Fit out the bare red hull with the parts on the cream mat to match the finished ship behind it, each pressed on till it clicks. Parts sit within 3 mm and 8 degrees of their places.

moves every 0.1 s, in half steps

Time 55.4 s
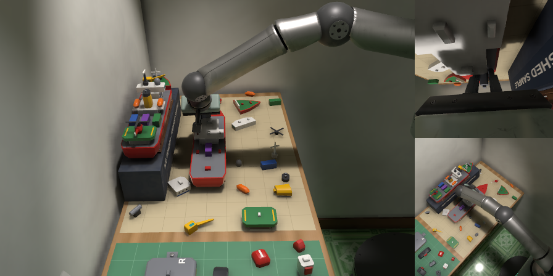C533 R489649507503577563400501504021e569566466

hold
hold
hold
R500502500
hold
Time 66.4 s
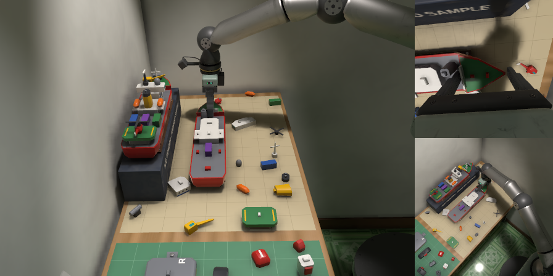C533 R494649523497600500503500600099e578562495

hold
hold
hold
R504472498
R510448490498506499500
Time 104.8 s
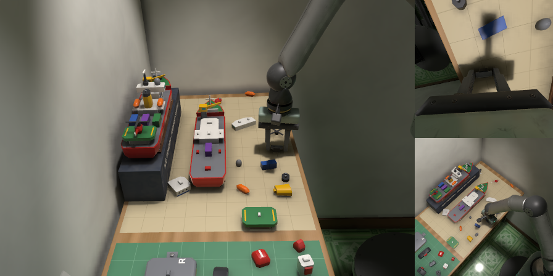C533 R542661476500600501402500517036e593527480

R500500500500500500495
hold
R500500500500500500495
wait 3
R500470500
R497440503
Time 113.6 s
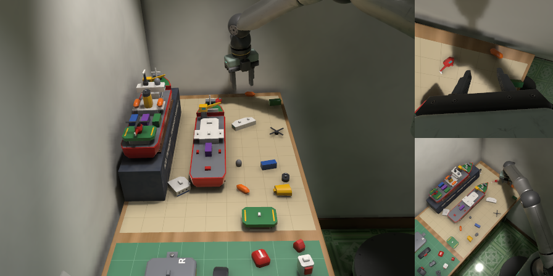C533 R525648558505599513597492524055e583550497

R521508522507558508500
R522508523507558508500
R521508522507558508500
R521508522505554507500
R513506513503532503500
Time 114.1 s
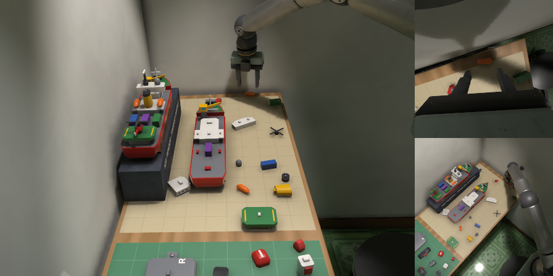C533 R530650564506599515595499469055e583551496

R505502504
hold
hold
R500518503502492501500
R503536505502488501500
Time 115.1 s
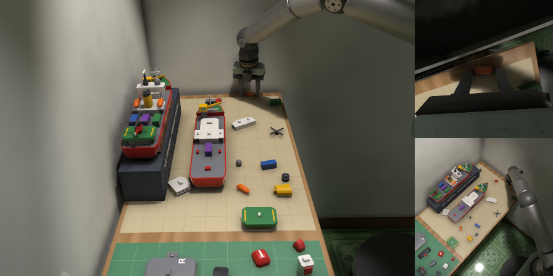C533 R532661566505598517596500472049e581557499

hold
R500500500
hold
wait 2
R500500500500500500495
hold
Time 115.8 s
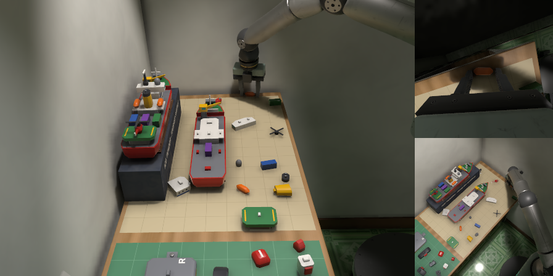C533 R532661566505598517596500472047e581558499

R500500500500500500495
R500500500500500500495
R500500500500500500495
hold
R500500500500500500495
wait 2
R500472497500498500500
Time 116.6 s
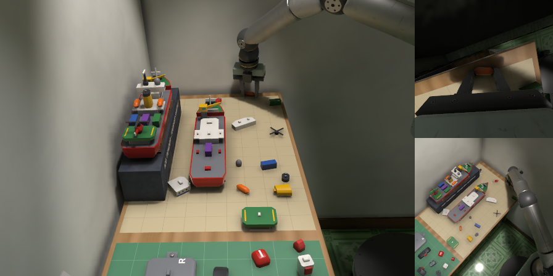C533 R532661566505598517596500472041e581558499

R496446489500494500500
R486446457497476500500
R475462426494456498500
R469472408494446498500
R468478402494444498500
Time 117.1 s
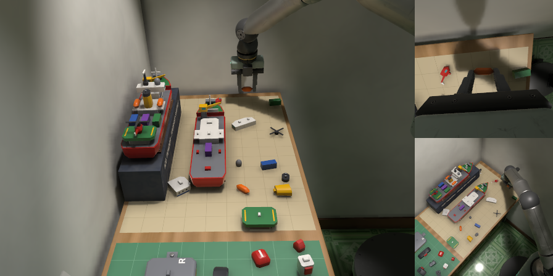C533 R527650552501599515600499501041e584545491

R467480401494442498500
R467480401494442501500
R467480401496442502500
R466480403497442500500
R466480403499442502500
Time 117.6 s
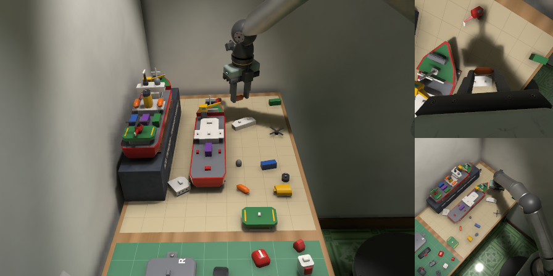C533 R518644525494599510584500554041e587535483

R467480401499442502500
R467478401500442503500
R467480401500444503500
R468480402499444504500
R467482404501442506500
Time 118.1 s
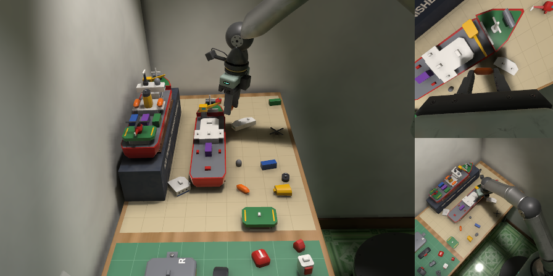C533 R509638497487599504543502590041e590530476

R467482404503444505500
R469488411503448505500
R478510438502464504500
R490532468502482501500
R496528486500492500500
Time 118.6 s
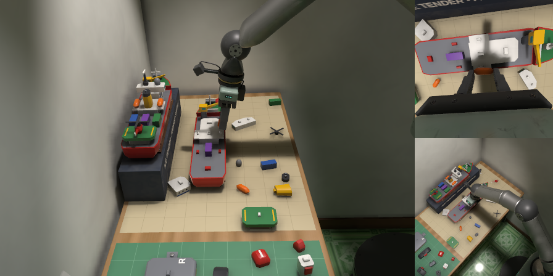C533 R503639478483599501504500600041e588531471

hold
hold
R500504503505498504492
R500508503509498505500
R500508500507498503500
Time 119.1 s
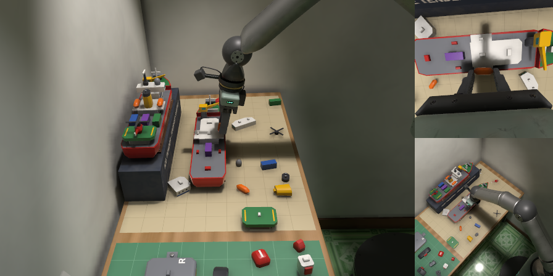C533 R503641477481598503502497600041e588531470

R499508502
R499508502500500500500
R500510500
R501508498
R500508500
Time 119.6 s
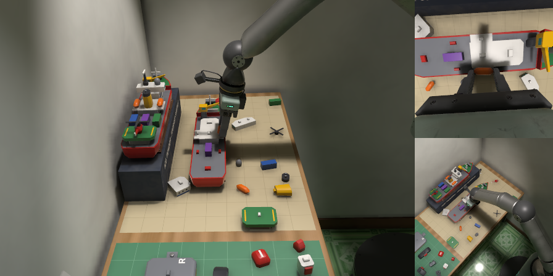C533 R502643477480598504501496600041e587532469

hold
hold
R500502500
R499496502
hold
R499500502
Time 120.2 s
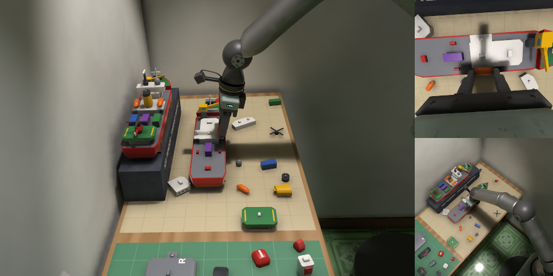C533 R502643478480598505501496600041e587532469

R498508499
R500510500
R500512500
R499510502
hold
hold
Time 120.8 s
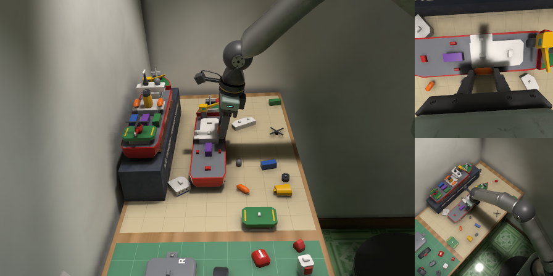C533 R502643477480598504501496600041e587532469

R500502503
R502498504
hold
hold
R500506503
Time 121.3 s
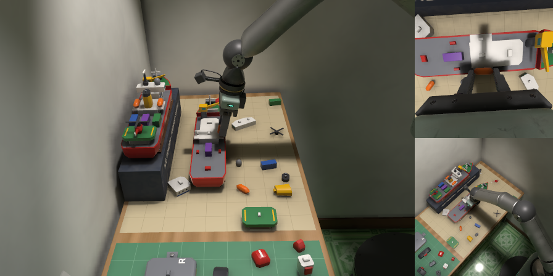C533 R502643478480598504501496600041e587532470

R502512501
hold
hold
R503502503
R504498501
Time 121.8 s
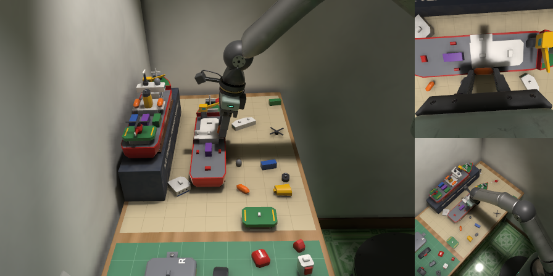C533 R502643477479598504501496600041e587532469

hold
hold
R501508498
R501512498
R501514498
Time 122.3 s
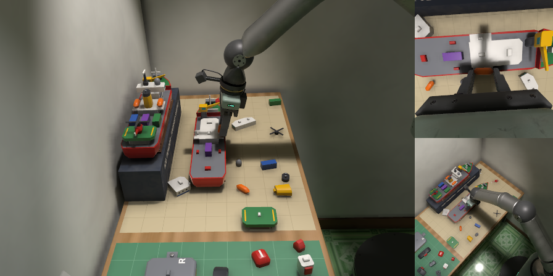C533 R503643478479598505502496600041e587532469

hold
hold
R497506500
R496500502
hold
R499500502
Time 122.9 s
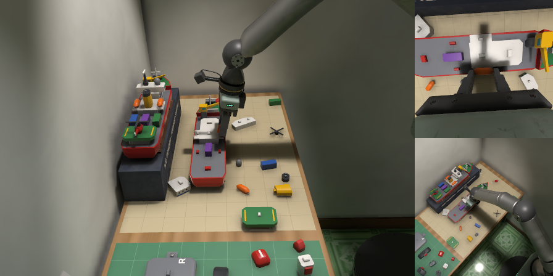C533 R502643478480598504501496600041e587532469

R499508502
R499512502
R500510503
hold
hold
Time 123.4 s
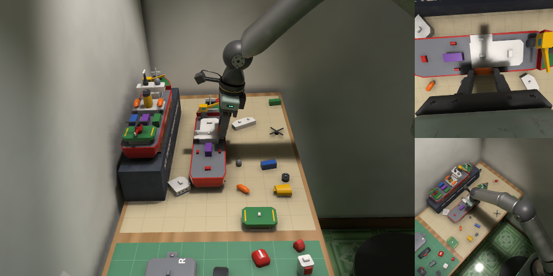C533 R502643477480598504501496600041e587532470

R500504503501490498500
R502498501501480498500
R502496501500484500500
hold
R502506501
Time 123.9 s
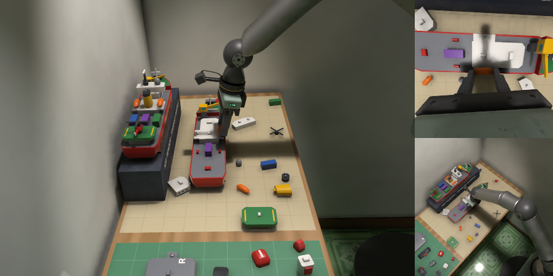C533 R502643478480598502491496600041e587532472

R500512500
hold
hold
R503502500501522498500
R503494500501542498500
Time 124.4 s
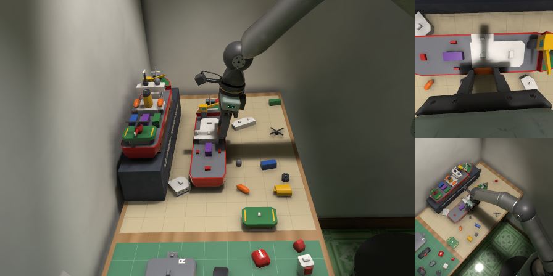C533 R502644477480598505502495600041e587532470

R503492500501532498500
R500496500
R499500502
R499506502499504502500
hold
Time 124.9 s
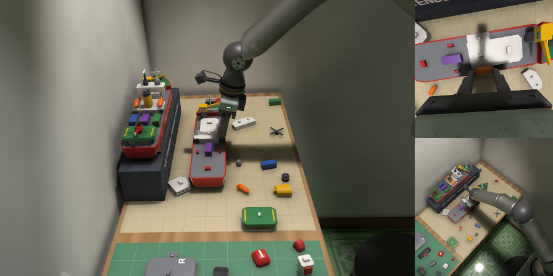C533 R503644477481598506511496599041e586532467

hold
R498500499500490500500
R498494499500482500500
R498494499500486500500
R498498499
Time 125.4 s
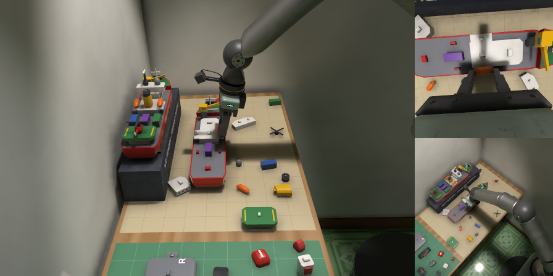C533 R502643477480598505502496600041e587532469

R500508500
R500512500
R500512500
hold
hold
hold
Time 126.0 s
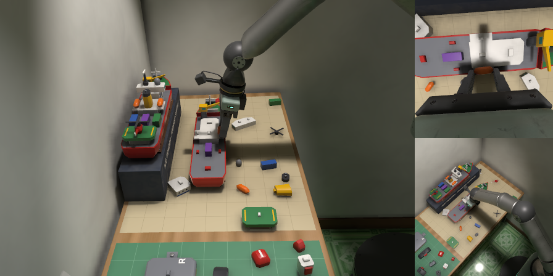C533 R503644477480598505502496600041e587532469

R500504500
hold
R500502500
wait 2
R499510502
R499518502
R499524502
R499530502
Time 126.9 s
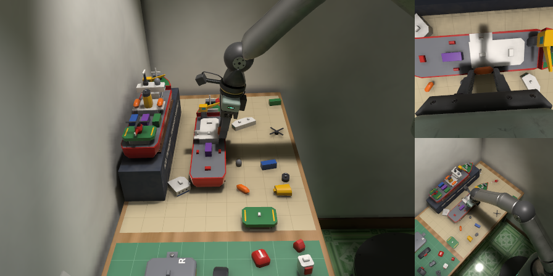C533 R503644477479598504502496600041e586533469

R499532502
R500532500
R502532501
hold
hold
R502520501
